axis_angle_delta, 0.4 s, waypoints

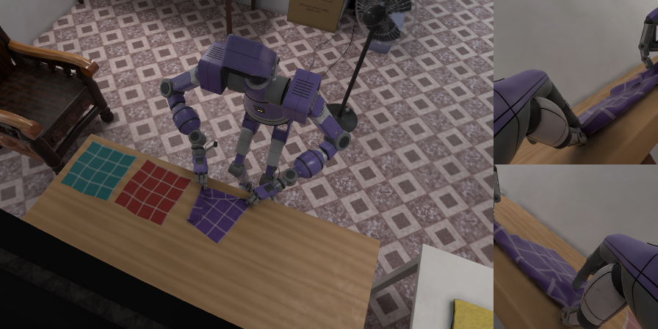R 421 -103 827, 49 29 -82, 70 43 57, 16, tips 15 25 124, 15 69 125, 6 43 74, -10 40 66. L 417 114 819, 57 -42 -70, -61 35 -71, 0, tips 14 -40 126, 17 -50 125, 7 -45 63, -10 -44 56. Base. Camera 995 343 2184, -48 -20 -86, -41 91 1

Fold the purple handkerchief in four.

right position: 0.0 0.0 -0.1; rotation: -0.57 0.62 -0.54 0.1; gripper: 2.1; thumb: -0.1 -0.5 0.1; index: -0.1 0.1 0.0; middle: 0.0 0.0 0.0; ring: 0.0 0.1 0.0
left position: 0.1 0.0 -0.1; rotation: 0.27 0.93 0.23 0.3; gripper: 0.0; thumb: 0.2 -1.7 -0.6; index: 0.3 1.4 -0.5; middle: 0.0 0.1 0.1; ring: 0.0 0.1 0.0
base: 0.0 0.0 0.0
